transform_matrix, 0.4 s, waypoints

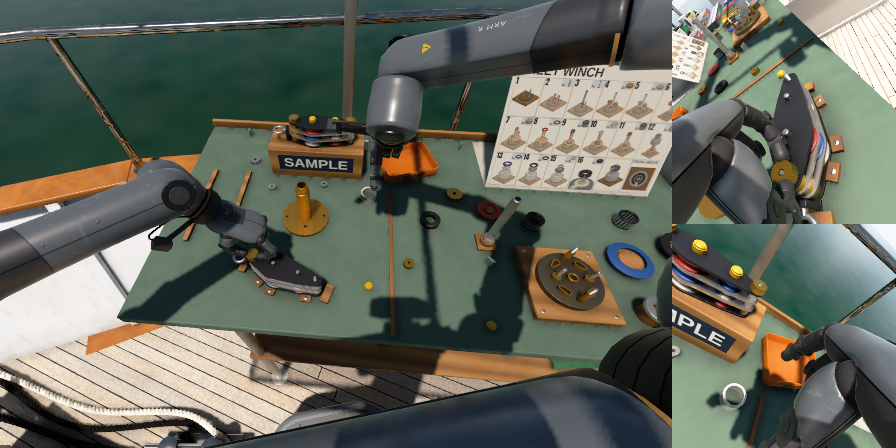R 580 -187 164, 0 0 -100, 91 -42 0, 71, tips 17 -13 122, 29 105 124, 6 44 75, -13 40 67. L 465 101 63, 0 2 -100, 16 99 2, 8, tips 17 -30 107, 25 -63 108, 6 -45 64, -13 -42 57. Base. Head -10 54. Camera 122 -13 609, 58 -10 -81, -17 -99 0
right matrix: 0.419 0.908 -0.002 0.580 0.908 -0.419 -0.004 -0.187 -0.004 0.000 -1.000 0.164; gripper: 0.071; thumb: 0.017 -0.013 0.122; index: 0.029 0.105 0.124; middle: 0.006 0.044 0.075; ring: -0.013 0.040 0.067
left matrix: -0.988 0.156 0.000 0.465 0.156 0.987 0.024 0.101 0.004 0.024 -1.000 0.063; gripper: 0.008; thumb: 0.017 -0.030 0.107; index: 0.025 -0.063 0.108; middle: 0.006 -0.045 0.064; ring: -0.013 -0.042 0.057
base: 0.000 0.000 0.000
head: -0.173 0.942

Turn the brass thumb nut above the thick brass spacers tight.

right matrix: 0.433 0.902 0.003 0.581 0.902 -0.433 -0.004 -0.187 -0.002 0.005 -1.000 0.164; middle: 0.006 0.044 0.076
left matrix: -0.962 0.275 -0.004 0.466 0.274 0.961 0.025 0.101 0.010 0.023 -1.000 0.063; gripper: 0.011; thumb: 0.017 -0.026 0.108; index: 0.025 -0.066 0.109; middle: 0.006 -0.044 0.065; ring: -0.013 -0.041 0.058
base: 0.000 0.000 0.001
